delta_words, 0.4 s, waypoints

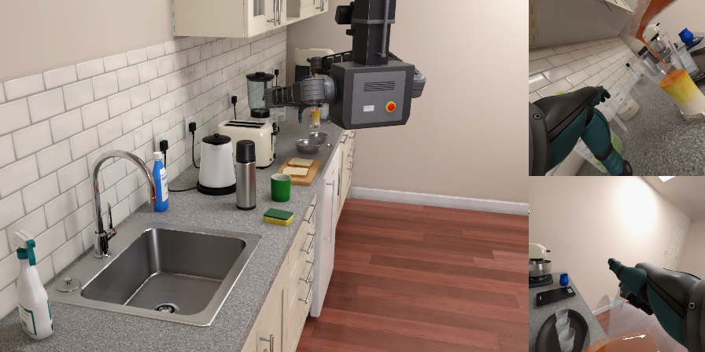R 385 529 3063, 9 77 63, 86 -38 34, 0, tips 66 95 79, 22 46 62, 5 45 56, -12 43 50. L 183 717 2998, -27 85 45, 23 52 -82, 96, tips 15 37 106, 21 -129 107, 4 -131 108, -12 -131 105. Base. Camera 1733, 0 35 94, 100 0 0

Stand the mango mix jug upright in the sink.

R right 14 down 13 near 13 tipaway 8 tipleft 9t498501501i501502496m500503497r500502497 L right 0 tipaway 0 close 1t500500500i500500500m500500500r500500500 B500500500
